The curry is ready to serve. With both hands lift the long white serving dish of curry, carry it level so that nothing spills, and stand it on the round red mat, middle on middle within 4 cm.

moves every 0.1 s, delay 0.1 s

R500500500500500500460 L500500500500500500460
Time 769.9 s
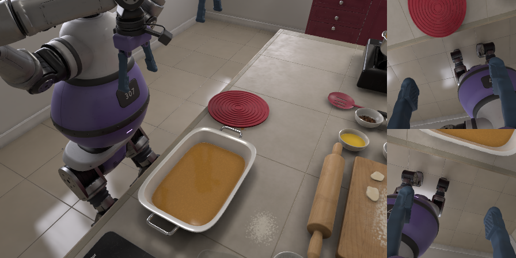C540 R467600416500600500449500414100e394558384 L514585488500600500449500414100e497546564

R500502495500500498460 L500503496499500499460
R500506487499501496460 L501509490496499497460
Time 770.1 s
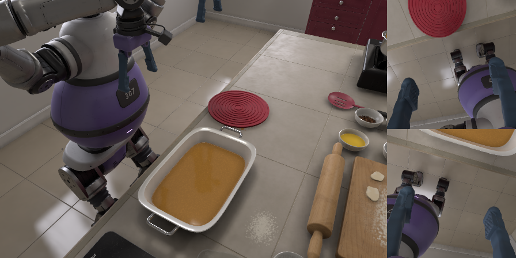C540 R467600416501600500449500414092e394558384 L514585488500600500449500414100e497546564

R499512475498502492460 L502518481493498494460
R499518464497502487460 L504526473490498492460
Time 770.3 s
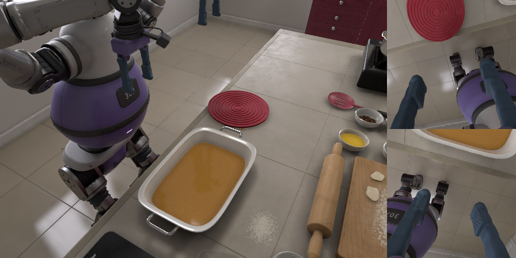C540 R467602412505600499448502414058e392560383 L514588485503600496450498413065e497547564

R499522456497502484466e462528479 L504532468487498490460e501501498
R499524453497502482500e460533481 L504535466486497489475e506504497
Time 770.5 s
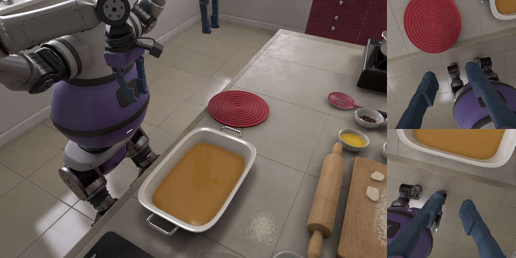C540 R467607403516599497447506415016e386565378 L515594478510599488451494413028e498547564

R498525453496503482500e460538483 L504537466486497488500e510508494
R499527453496503483500e462541486 L505538467485497488500e506505490
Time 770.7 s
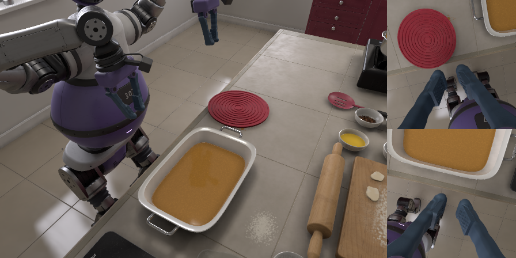C540 R466612392530595494447512416016e377572374 L516602471520596478453490412016e499548563

R499528454496503483500e463543490 L505538468485497488500e499499486
R498528455496503482500e463545494 L504539469485497488500e497497480
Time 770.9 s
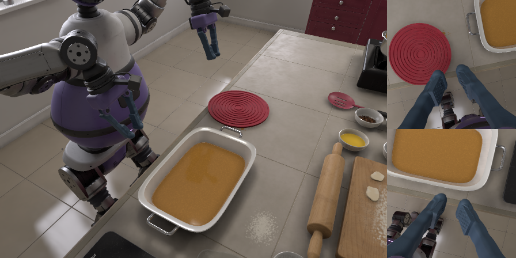C540 R467618382542591491447516417016e369581370 L518611463529591469454485413016e501549561

R498529455496503482500 L503540470485497488500e501502475
R499530456496503482500 L504540471485498489500e508510471
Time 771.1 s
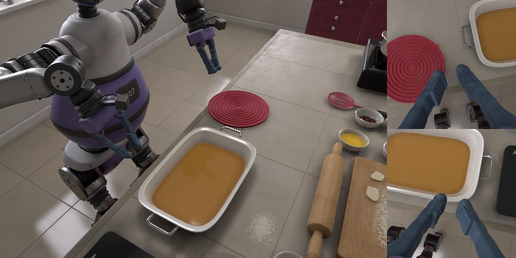C540 R466625372554584488448522417016e360591369 L518620457538584460454480414016e500549556

R499530458496503483500 L504539472486498489500e511515466
R499529460496503484500 L503538474486497489500e511518462
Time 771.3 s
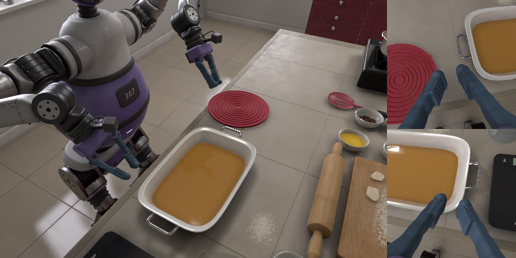C540 R466633360566573484450528418016e350605370 L520631449547573451453474416016e503552546

R498524467497503486500 L502531479488498491500e510519467
R499517477498502490500 L502522485492499494500
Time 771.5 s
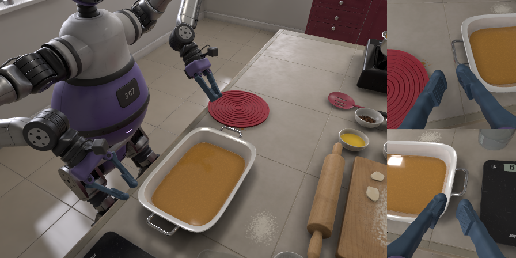C540 R466638354572567481451530418016e348608371 L520637445552567447453470417016e504554541

R500509487498501495500 L501512492495499496500
hold
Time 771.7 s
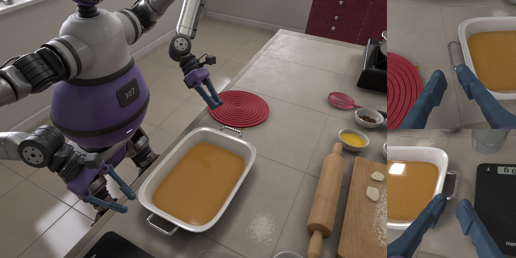C540 R466641349576562480452533418016e345612372 L520641442555562444452468418016e507558536

hold
hold
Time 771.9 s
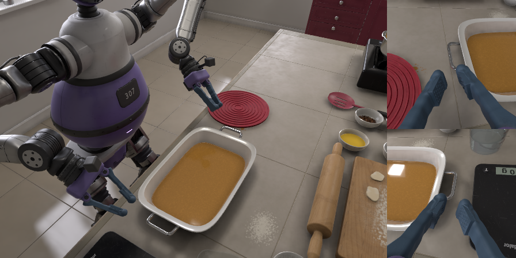C540 R466641349576561479452532418016e344612372 L520641442556561444452468418016e507560535

hold
R500500500500500499500
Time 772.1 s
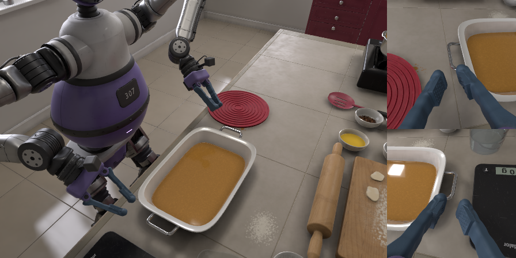C540 R466641349576561479452532418016e344612372 L520641442556561443452468418016e507560535

R501501499 L501501499
R505506498 L504506496
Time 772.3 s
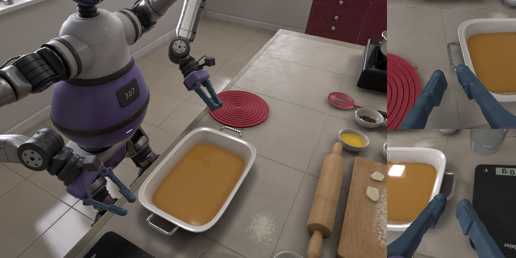C540 R466641349577560479452533418016e344612372 L520641442556561443452468418016e507560535

R509511496 L508511493
R513516494 L511516490
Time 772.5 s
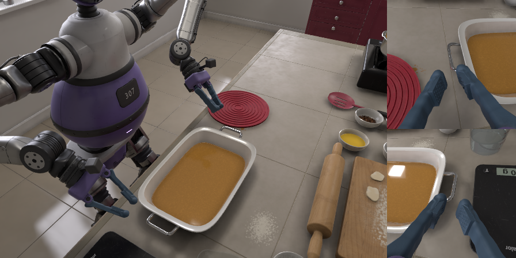C540 R467643348577560479452533418016e345612372 L522643441556561444452468418016e508560534

R516519494e517494492 L512519487e512522490
R518520495 L513519486e516527492
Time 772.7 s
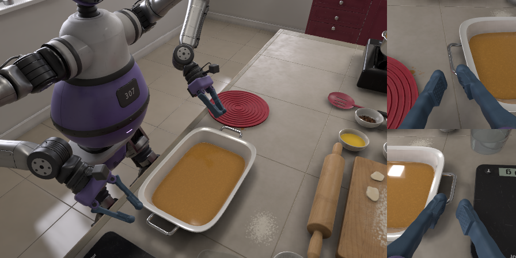C540 R470647347577561479452532418016e348610371 L524647438556561444452468418016e509563532

R518519496 L513518487
R515515497500500500500 L510516488
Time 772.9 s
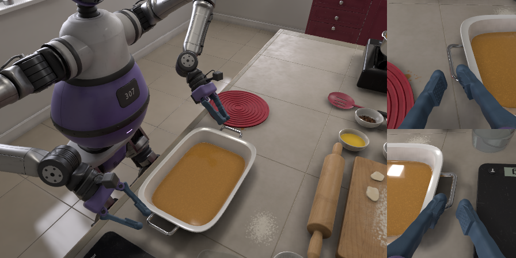C540 R476652346577561479452533418016e355607368 L528652434556561444453468418016e514572529

R511513497 L507513490
R508513497 L506513492
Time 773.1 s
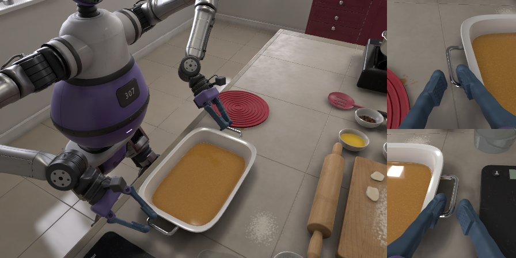C540 R477653346577560479453533418016e356607367 L529653433556560443452467418016e514573528

R507512497 L506513494
R503506499
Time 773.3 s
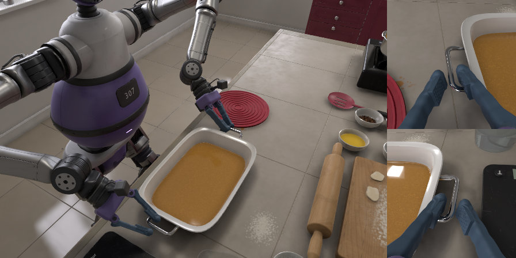C540 R480656345577561480453533418016e359606367 L530656431556561443452467418016e515575526

hold
hold
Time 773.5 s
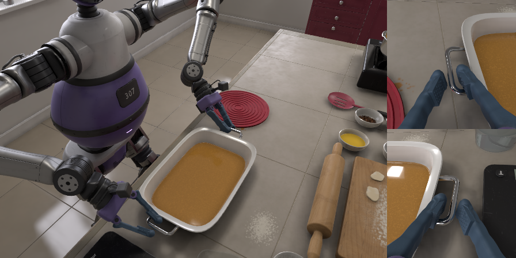C540 R480656345577560479452533418016e360606366 L531656431556560443452467418016e515576526

R499502500500500501484 L500502500500500500484
hold
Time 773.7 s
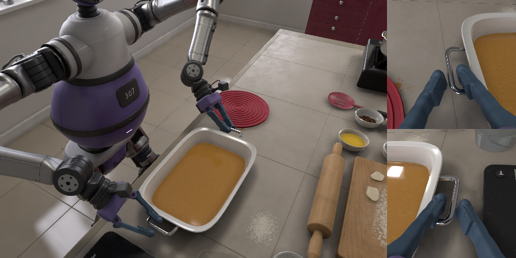C540 R480656345577561480452533418016e360606366 L531656431556561443452467418016e515576526

R499502500
L499502501501500500500
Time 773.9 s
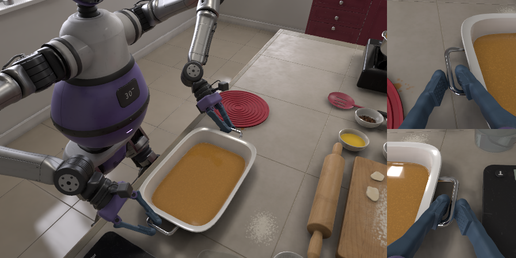C540 R480656345577561479452533419007e360606366 L531656431556560443453467418008e515576526

hold
hold
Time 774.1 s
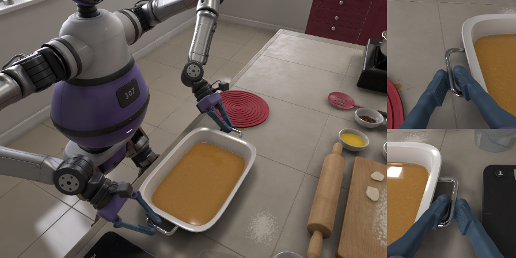C540 R480656345576561479452533419007e360606366 L531656431556560443453467418007e515576525

L498501501
R498499501 L498499501
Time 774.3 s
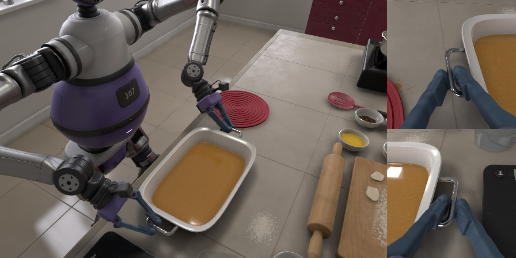C540 R480656345577561479452533419007e360606366 L531656431556560443453467418007e515576525

R498495501 L498495501
R499489501 L498489501
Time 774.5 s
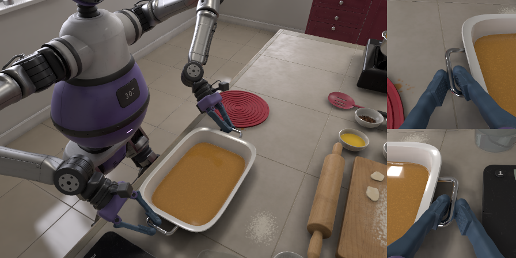C540 R480656345576561479452533419007e360606366 L531656431556561443453467418007e515576526

R499483501 L498483501
R500478501499500498500 L499478501
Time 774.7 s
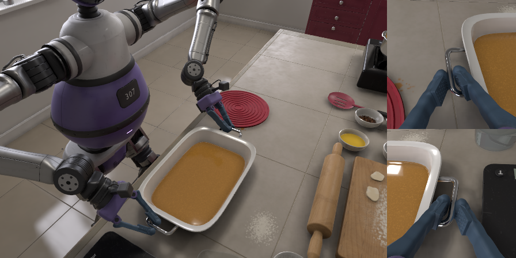C540 R480655345575563480452533419007e360606366 L531655431555562444453468418007e514575526

R499479502 L498478502
R498482501 L498483501
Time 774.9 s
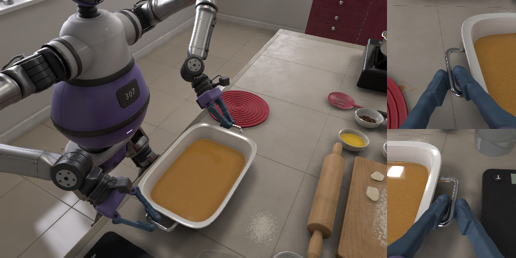C540 R480651345576562480452533419007e359605367 L531651431555562444453468418007e514573527

R499487501 L499489500
R499492501
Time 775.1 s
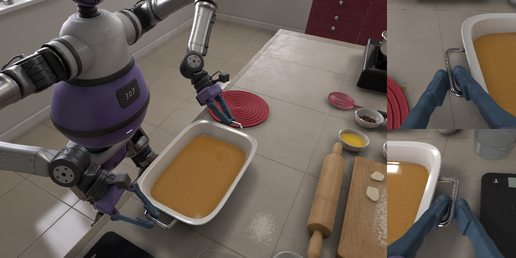C540 R480649345576562480452532419007e359605367 L530648431555561444453468418007e513571528

hold
L499496502
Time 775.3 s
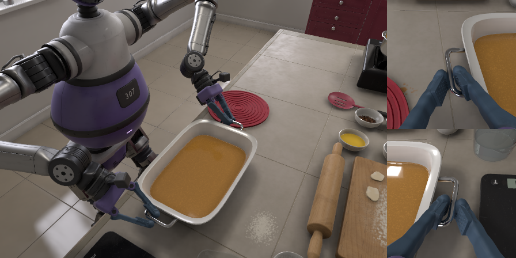C540 R480648345576562479452532419007e359605367 L531648431555561444453467418007e513570528

hold
hold
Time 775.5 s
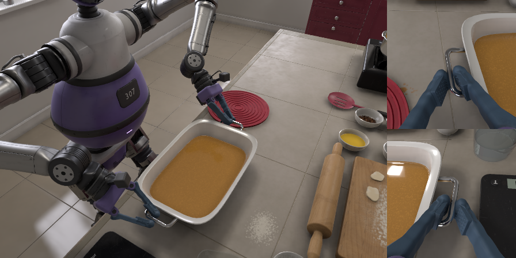C540 R480648345576562480452533419007e359605367 L531648431555561444453468418007e513570528

hold
R498495502 L498496502
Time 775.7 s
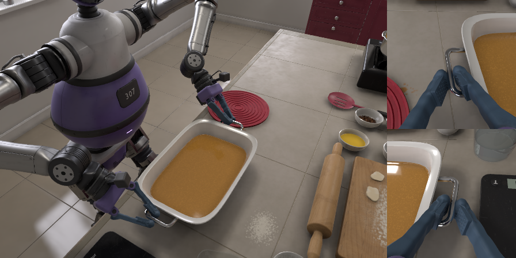C540 R480648345576562480452533419007e359605367 L531648431555561444453468418007e513570528

hold
R498495502
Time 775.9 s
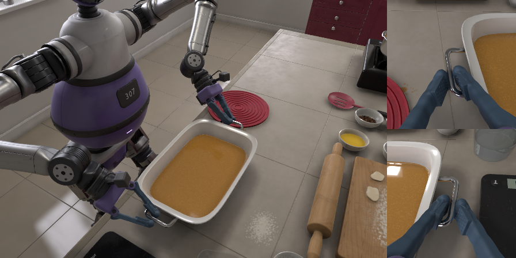C540 R480648345576562480452532419007e359605367 L531648431555561444453467418007e513570529

R498496502499500498500 L499496502
hold
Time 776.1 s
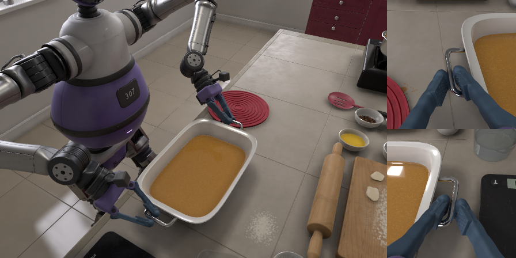C540 R480648345576561479452533419007e358605367 L531648431555561443452467418007e513570529

hold
R499495502 L499496503
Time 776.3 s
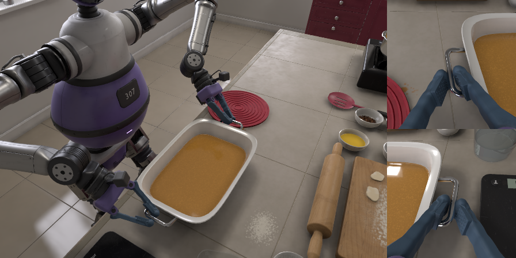C540 R480648345577561479452533419007e358605367 L531648431555561443452468418007e513570529

R500495504 L500496504
R502494507 L502494508e499496505
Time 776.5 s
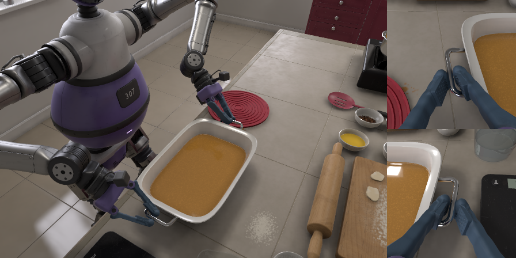C540 R480648345577561479452533419007e358605367 L531647431555561443452468418007e513570529

R503492511 L503493512e500494509
R504491516 L504492516e505498516
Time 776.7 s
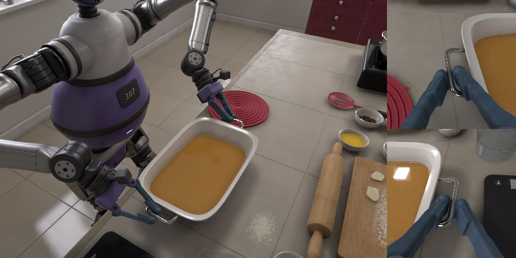C540 R481647347577561479452533419007e359605367 L531647433555561444452468418007e513570530

R506491520 L506492520e511505523
R508492524 L508492524e512505527
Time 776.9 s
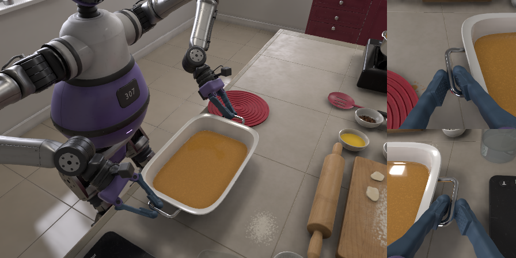C540 R482646350577561479452533419007e359605367 L533646437555561444452468418007e514569534

R510492528 L510493528e508500529
R511493532 L511493532e509503535
